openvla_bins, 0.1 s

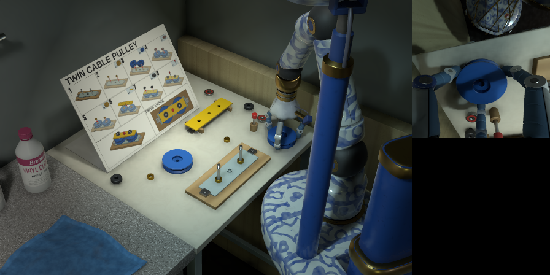R 236 -4 1778, 0 78 63, -99 11 -13, 83, tips 0 -49 147, 43 25 147, -43 25 147. Base. Camera 1130, 0 -78 -63

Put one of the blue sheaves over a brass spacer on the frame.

128 128 128 128 128 128 152 128 131 128 126 127 128 131 127 128 128 128 128
